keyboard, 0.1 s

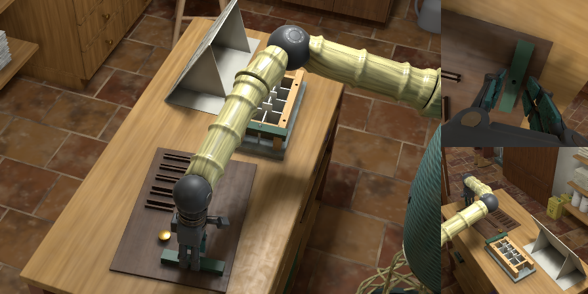R -42 1358 952, -1 100 0, -24 0 -97, 44. Camera 1415, 1 72 70, 100 -2 0

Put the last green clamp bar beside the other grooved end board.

> f5
